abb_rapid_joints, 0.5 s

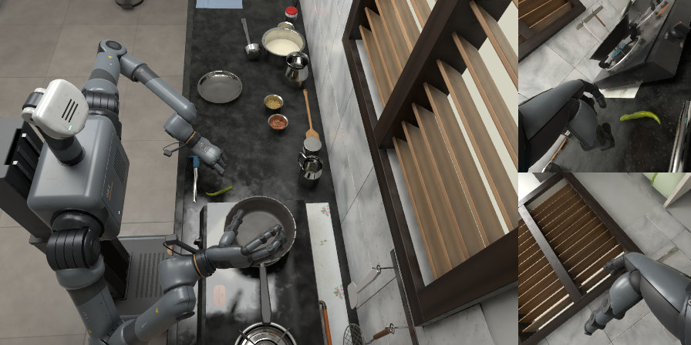R joints 4 34 26 134 -128 36 -109, 512 -215 476, 65 76 4, 67 -60 43, 96, tips 17 -13 122, 29 106 124, 6 107 125, -18 107 121. L joints -21 81 -4 138 -138 24 -161, 405 173 83, 37 -10 -92, -73 58 -35, 17, tips 17 -23 107, 26 -69 109, 6 -44 75, -13 -40 67. Torso joints 653. Camera 456 -570 1276, 7 52 -85, 100 -6 5
T_ROB_R: MoveAbsJ [4.3,34.2,25.6,134.4,-127.9,35.9,-109.4], vmax, fine, tool0;
T_ROB_R: g_MoveTo 96.0;
T_ROB_R: Set_thumb [16.8,-12.7,121.9];
T_ROB_R: Set_index [29.1,105.9,123.5];
T_ROB_R: Set_middle [5.6,107.0,124.6];
T_ROB_R: Set_ring [-18.0,106.8,121.1];
T_ROB_L: MoveAbsJ [-21.1,80.5,-4.3,137.5,-138.5,24.0,-160.5], vmax, fine, tool0;
T_ROB_L: g_MoveTo 16.8;
T_ROB_L: Set_thumb [16.8,-23.3,107.3];
T_ROB_L: Set_index [26.0,-69.4,108.6];
T_ROB_L: Set_middle [5.6,-43.8,75.2];
T_ROB_L: Set_ring [-13.1,-40.1,66.9];
Set_torso [653.2];

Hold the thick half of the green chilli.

T_ROB_L: MoveAbsJ [15.1,78.3,-36.4,125.3,-118.0,37.7,-172.2], vmax, fine, tool0;
T_ROB_L: g_MoveTo 16.9;
T_ROB_L: Set_thumb [16.7,-23.3,107.3];
T_ROB_L: Set_index [25.7,-69.6,108.6];
T_ROB_L: Set_middle [5.6,-43.9,75.3];
T_ROB_L: Set_ring [-13.1,-39.4,66.9];
